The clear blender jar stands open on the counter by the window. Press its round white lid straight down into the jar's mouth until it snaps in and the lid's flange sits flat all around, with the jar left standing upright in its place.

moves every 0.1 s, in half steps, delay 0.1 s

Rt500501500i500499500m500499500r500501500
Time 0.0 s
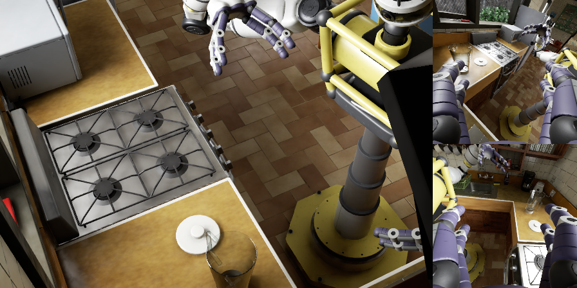C551 R521798574537535414411487457202t529383735i529616735m471616735r471384735e472868708 L608798444421529554547471583202t529617735i529383734m471383734r471617734e758856413

R494506487504502499500t500512500i500488500m500488500r500512500
R485516466510506500500
R477524443516508502500t500510499i500489499m500489499r500511499
R471532426521510503500t500506499i500490499m500490499r500510499
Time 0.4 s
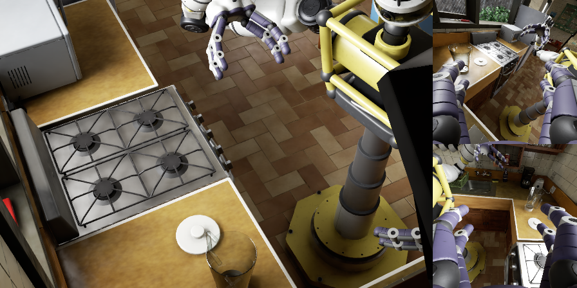C551 R519801569534540415410489458184t529395735i529605735m471605735r471395735e470864707 L608798444421529554547471583202t529617735i529383734m471383734r471617734e758856413

R465538414523512505500t500505500i500489500m500489500r500511500
R462542409525514504500t500506500i500488500m500488500r500512500
R460542409525516504500t500508500i500488500m500488500r500512500
R460542407523516505500t500508500i500488500m500488500r500512500
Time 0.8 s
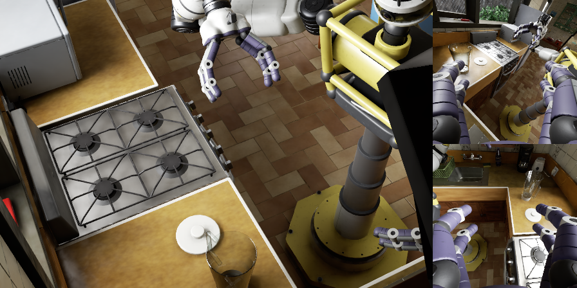C551 R511810551528556422407495463163t529403734i529591735m471591735r471409735e462853692 L608798444422529555547471583202t529617735i529383734m471383734r471617734e758855413

R460544407521516505500t500508500i500488500m500488500r500512500
R459546405521516505500t500508500i500488500m500488500r500512500
R460548407521516505500t500509500i500488500m500488500r500512500
R460548407521516505500t500510500i500488500m500488500r500512500
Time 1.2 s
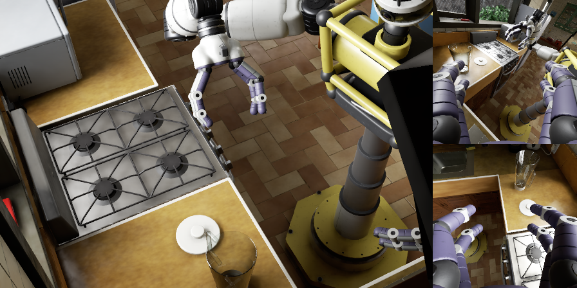C551 R502821531520570431404499471136t529414734i529576734m471576734r471424734e457846670 L608798444421529555547471583202t529617735i529383734m471383734r471617734e758855413

R460550407521514505500t500510500i500488500m500488500r500512500
R462550409519514507500t500510500i500488500m500488500r500512500
R460552409519514507500t500510500i500488500m500488500r500512500
R460554407519514505500t500511500i500488500m500488500r500512500
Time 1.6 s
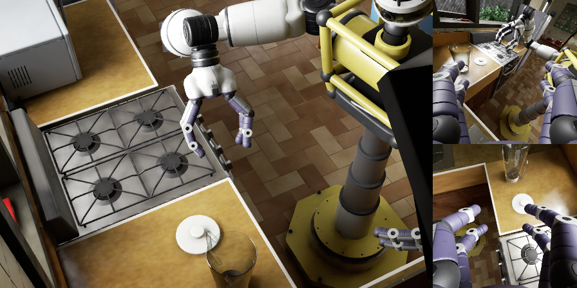C551 R493832512513581443402501479109t529427734i529561734m471561734r471439734e456840649 L608798444421529555547471583202t529617735i529383734m471383734r471617734e758855413

R462556409517514506500t500512500i500488500m500488500r500512500
R462562411515512506500t500512500i500490500m500490500r500510500
R465562414515512506500t500512500i500495500m500495500r500505500
R465566414515512506500t500512500i500497500m500497500r500503500
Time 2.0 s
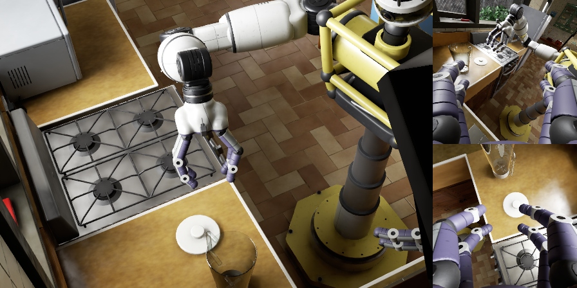C551 R485845494508589455401503486080t529442734i529548735m471548735r471452734e458836630 L608798444421529555547471583202t529617735i529383734m471383734r471617734e758855413

R467572416511510506500t500500501r500501500
R470574420507508507500t500505499i500488498m500488498r500512498
R475574431503506506500t500505500i500499500m500499500r500501500e521526450
R481574442t500511498i500489498m500489498r500511498
